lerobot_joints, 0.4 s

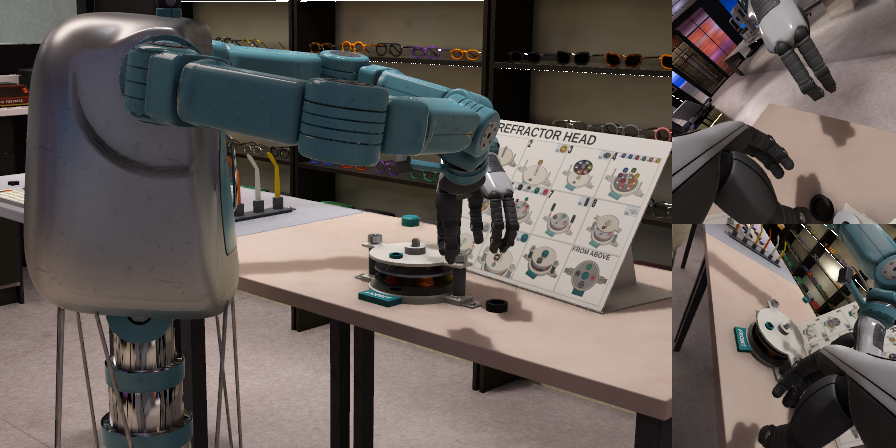R joints 88 53 -91 105 103 -52 -34, 458 -156 991, 0 0 -100, 20 98 0, 32, tips 15 23 125, 24 70 126, 6 70 125. L joints 91 13 -96 67 104 -47 -25, 551 -33 975, -1 0 -100, -29 96 0, 44, tips 15 -17 124, 24 -76 126, 7 -77 125. Torso joints 343. Base. Camera 113 -1591 1340, 12 97 -21, 99 -12 0
{"right_j1.pos": 88.3, "right_j2.pos": 52.6, "right_j3.pos": -90.9, "right_j4.pos": 104.6, "right_j5.pos": 103.4, "right_j6.pos": -52.1, "right_j7.pos": -33.8, "right_grip.pos": 34, "right_thumb_x.pos": 15.1, "right_thumb_y.pos": 22.9, "right_thumb_z.pos": 124.6, "right_index_x.pos": 23.9, "right_index_y.pos": 70.2, "right_index_z.pos": 125.7, "right_middle_x.pos": 6.0, "right_middle_y.pos": 70.0, "right_middle_z.pos": 125.4, "left_j1.pos": 90.7, "left_j2.pos": 12.9, "left_j3.pos": -96.3, "left_j4.pos": 67.5, "left_j5.pos": 103.6, "left_j6.pos": -46.8, "left_j7.pos": -25.0, "left_grip.pos": 46, "left_thumb_x.pos": 14.9, "left_thumb_y.pos": -17.4, "left_thumb_z.pos": 124.0, "left_index_x.pos": 24.0, "left_index_y.pos": -76.0, "left_index_z.pos": 125.6, "left_middle_x.pos": 6.6, "left_middle_y.pos": -76.5, "left_middle_z.pos": 125.1, "t1.pos": 343.2, "forward.pos": 0.0, "left.pos": 0.0, "turn_left.pos": 0.0}

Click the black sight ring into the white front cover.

{"right_j1.pos": 88.2, "right_j2.pos": 52.6, "right_j3.pos": -90.9, "right_j4.pos": 104.5, "right_j5.pos": 103.4, "right_j6.pos": -52.1, "right_j7.pos": -33.9, "right_grip.pos": 34, "right_thumb_x.pos": 14.9, "right_thumb_y.pos": 23.4, "right_thumb_z.pos": 124.9, "right_index_x.pos": 23.9, "right_index_y.pos": 70.5, "right_index_z.pos": 125.8, "right_middle_x.pos": 6.0, "right_middle_y.pos": 69.9, "right_middle_z.pos": 125.4, "left_j1.pos": 84.9, "left_j2.pos": 8.6, "left_j3.pos": -96.3, "left_j4.pos": 58.8, "left_j5.pos": 101.3, "left_j6.pos": -43.3, "left_j7.pos": -27.4, "left_grip.pos": 46, "left_thumb_x.pos": 15.0, "left_thumb_y.pos": -17.2, "left_thumb_z.pos": 124.0, "left_index_x.pos": 24.0, "left_index_y.pos": -76.0, "left_index_z.pos": 125.6, "left_middle_x.pos": 6.8, "left_middle_y.pos": -76.9, "left_middle_z.pos": 125.0, "t1.pos": 343.3, "forward.pos": -0.1, "left.pos": 0.1, "turn_left.pos": 0.0}
